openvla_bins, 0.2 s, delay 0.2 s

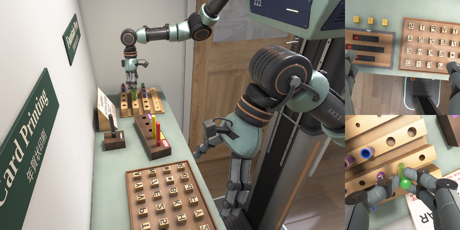R -190 -137 1100, 1 88 48, -14 48 -87, 2, tips 0 -11 144, 12 9 146, -12 9 146. L 80 127 448, -36 83 43, -30 -54 79, 126, tips 0 75 145, 12 -74 147, -12 -74 147. Base. Camera 625, 0 -83 -56

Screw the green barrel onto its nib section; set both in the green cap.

129 129 127 128 197 175 0 128 128 128 128 128 128 128 128 128 128 128 128 128 128 128 255 128 128 128 128 128 128 128 128 128 128 128 128
